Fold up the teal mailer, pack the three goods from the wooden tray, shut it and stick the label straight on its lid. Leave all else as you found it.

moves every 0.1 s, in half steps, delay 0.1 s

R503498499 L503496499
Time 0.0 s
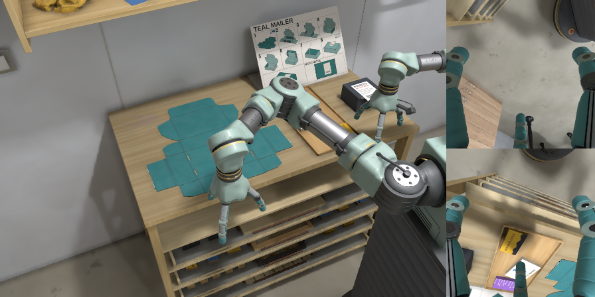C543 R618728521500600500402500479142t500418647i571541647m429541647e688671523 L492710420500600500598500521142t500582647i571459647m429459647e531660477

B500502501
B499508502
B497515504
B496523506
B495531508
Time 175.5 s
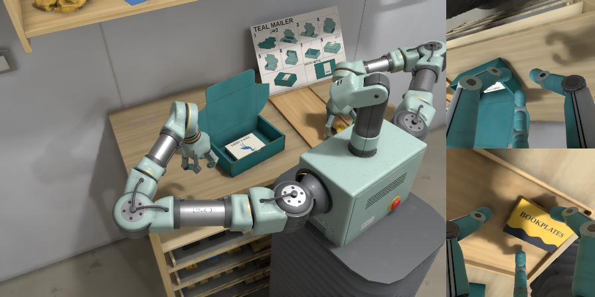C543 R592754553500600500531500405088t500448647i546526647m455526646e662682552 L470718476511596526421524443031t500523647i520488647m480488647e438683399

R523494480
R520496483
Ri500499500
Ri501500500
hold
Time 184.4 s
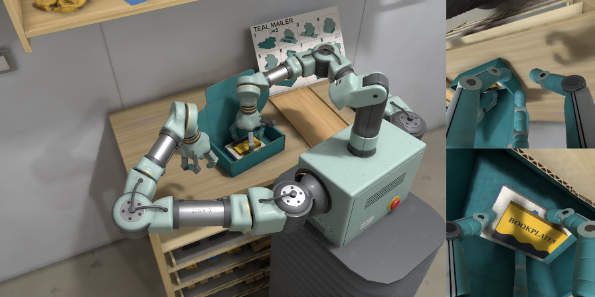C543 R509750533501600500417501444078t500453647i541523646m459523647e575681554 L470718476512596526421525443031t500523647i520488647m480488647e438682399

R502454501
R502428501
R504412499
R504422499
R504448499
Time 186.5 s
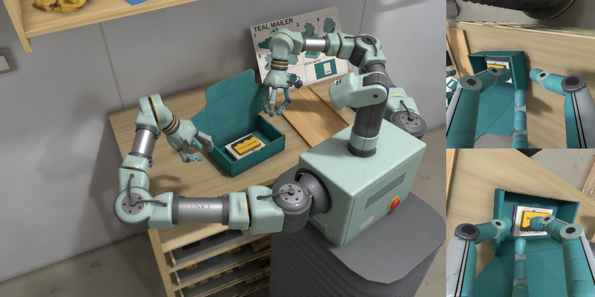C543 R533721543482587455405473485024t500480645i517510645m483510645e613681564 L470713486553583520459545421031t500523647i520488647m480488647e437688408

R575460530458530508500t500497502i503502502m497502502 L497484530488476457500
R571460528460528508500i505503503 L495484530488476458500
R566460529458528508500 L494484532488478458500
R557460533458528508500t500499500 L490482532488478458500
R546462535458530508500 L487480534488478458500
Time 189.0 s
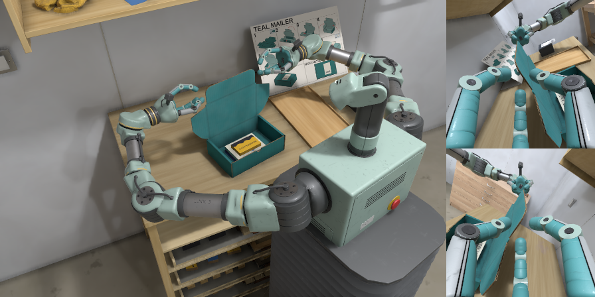C543 R524694567417500444444500583030t500477647i519511647m480512647e632703563 L466694529583500556556500417031t500523647i520488647m480488647e440708430

hold
hold
R499496496
hold
hold
R501498496
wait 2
R468498488497500497500t500502499i497498499m503498499e468490507 L526498525497500497500t500498500i497502499m503502499e506494527
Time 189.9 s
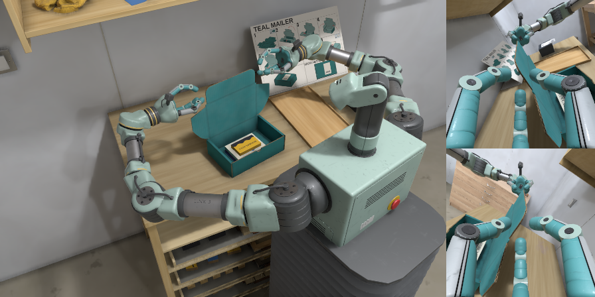C543 R523694567417500444444500583030t500477647i519511647m480512647e632704563 L466694529583500556556500417031t500523647i520488647m480488647e440708430

R438498476494500494500t500508497i490494496m510494496e447482509 L548498548494500494500t500493497i490506495m510506495e506476540
R426498468494498494500t500505500i496498500m504497500e440478511 L558498556491500495500t500495500i495503500m505503500e508468547
R440498471495500496500i497499501m502499501e451482508 L549498543t500496501e506472533
R463498478t500501502i499500502m501500502 L533498523i500500502m500500502e504480522
Rt500504501i497498501m503498501 Lt500496501i497502501m503502501
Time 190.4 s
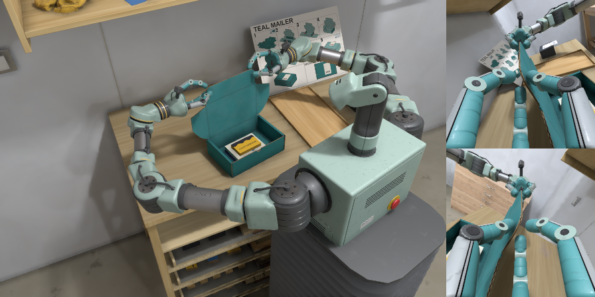C543 R512694563417500444444505583018t500482647i514508647m485509647e624700564 L474694537583500556556495417018t500517647i515492646m485491647e441704435

Rt500505500i496497500m504498500 Lt500495500i496502500m504503500
Rt500506500i495497500m505497500 Lt500494500i496502500m504503500
Rt500506500i495497500m505497500 Lt500494500i495503500m505503500
Rt500505500i495497500m505497500 Lt500494500m505503500
Rt500500499i497498500m505497500 Lt500499500i495503500m505503500
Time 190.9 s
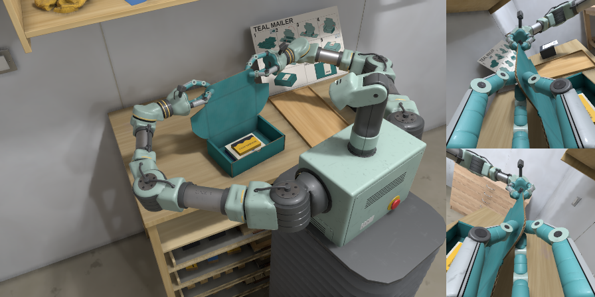C543 R511695562417500444444505583005t500489648i509505648m491505647e624700564 L475694537583501556556495417006t500511648i510494647m490494647e441703435

Rt500505497i494496496m506496496 Lt500500499i500500499m506504499
Rt500514492i485490489m515491489 Lt500492496i493505496m507505496
Rt500522488i477486482m522487482 Lt500483491i484510489m515509489
Rt500523486i476485480m523486481 Lt500476487i476514482m524514480
Rt500521487i477485481 Lt500477486i475515480m525516479
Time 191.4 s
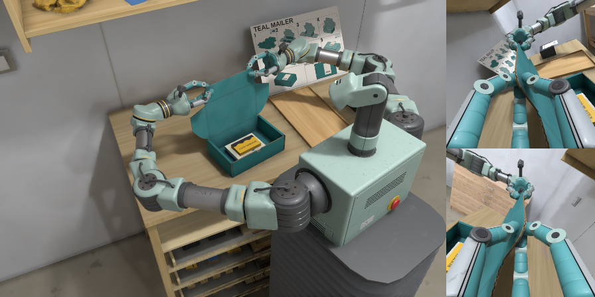C543 R511694562417500444444505583000t500491646i505504646m495504646e623700564 L475694537583501556556495417000t500508647i506495646m495495646e441703435

Rm523486481 Lm524516479
L501498498
R505496497502500501500 L501498498504500501500i477516481
R506496495512500508500e500496500 L504496495514500509500m523516480
R509496492526500517500 L505496491526500517500
R510496488535500523500 L508496488535500523500
R511496487540500527500 L509496486540500527500
R511496485542500528500 L509496484542500528500
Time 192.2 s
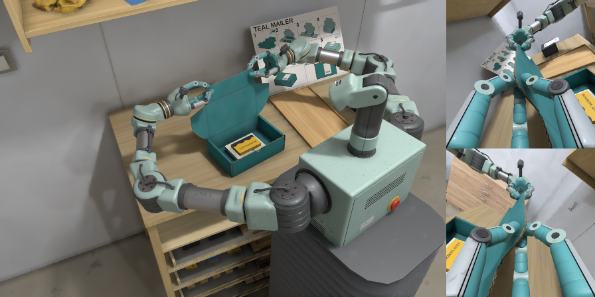C543 R512694561417500444444490582000t500491646i505505646m494504646e625700564 L476694537583500556556511418000t500508647i505495646m494496646e441705435

R513496485544500528500i479483481m523486481 L510498482542500528500
R514498483544500528500 L512498483542500528500
R514500481544500528500 L512500481544500528500
R514502481544500528500 L513502479544500528500
R514506481544500528500 L513504479544500528500i480519481m525513479
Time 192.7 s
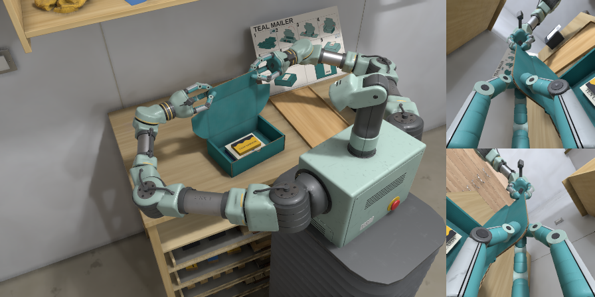C543 R514694558417500444449456574000t500491646i504506645m494503646e628703563 L478694534583500556550544426000t500508647i504493646m494497646e440708432

R514508481542500528500i481480482 L512508481542500528500
R514510483542500528500 L512510481542500528500
R514514483542500528500 L512512483541500530500
R513516485544500528500 L510514482541500530500i481521481m526513479
R513518485544500528500 L509516484541500530500
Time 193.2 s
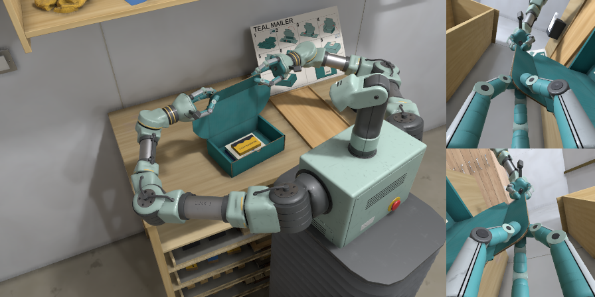C543 R516695554417500444459431560000t500491646i504506645m494503646e630706563 L480695530583500556540570441000t500508647i504493645m494496646e440711429

R512518487544500528500i482479482 L509518484542500528500
R511518487542500528500 L509518486542500528500i482522482m526513479
R510518488542500528500 L509518486542498528500
R510520488542500528500 L509518486542498528500
R510520488542500528500i482478482 L509520486542500528500
